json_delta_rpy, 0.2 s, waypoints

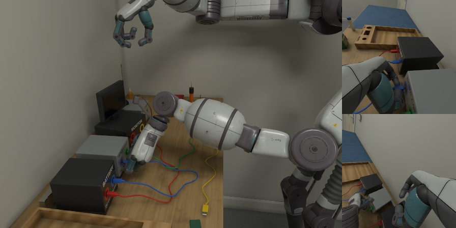R 802 -22 422, -1 0 -100, 97 24 -1, 11, tips 24 36 133, 26 80 135, 9 54 92. L 860 104 46, 50 -35 -79, -18 -94 30, 0, tips 24 -43 132, 28 -70 135, 9 -56 79. Base. Camera 798 870 594, -11 -90 -43, -99 14 -3

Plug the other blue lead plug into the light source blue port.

{"right": {"position": {"x": 0.3, "y": 0.0, "z": -0.7}, "rotation": {"roll": 0.1, "pitch": -0.1, "yaw": -0.5}, "thumb": {"thumb_x": -0.2, "thumb_y": -0.6, "thumb_z": 0.0}, "index": {"index_x": 0.1, "index_y": 0.1, "index_z": -0.6}, "middle": {"middle_x": 0.0, "middle_y": 0.1, "middle_z": -1.2}}, "left": {"position": {"x": 5.5, "y": -2.2, "z": -1.6}, "rotation": {"roll": 0.1, "pitch": 0.9, "yaw": 0.3}, "thumb": {"thumb_x": 3.6, "thumb_y": -20.1, "thumb_z": -11.1}, "index": {"index_x": 4.0, "index_y": 21.3, "index_z": -14.4}, "middle": {"middle_x": 0.0, "middle_y": 0.6, "middle_z": -0.2}}, "base": {"forward": -0.1, "left": -0.3, "turn_left": 0.0}}
